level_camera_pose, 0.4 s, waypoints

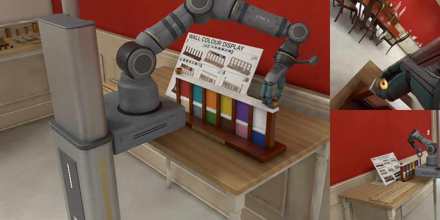R 310 490 1124, 1 100 -1, -83 1 -55, 20, tips 11 23 104, 20 56 106, 5 55 105. Base. Camera 1461, -2 41 91, 100 5 0
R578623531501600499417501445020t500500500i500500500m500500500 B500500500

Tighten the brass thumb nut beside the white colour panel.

R578622531500600499403500524005t505513497i499494498m500495498
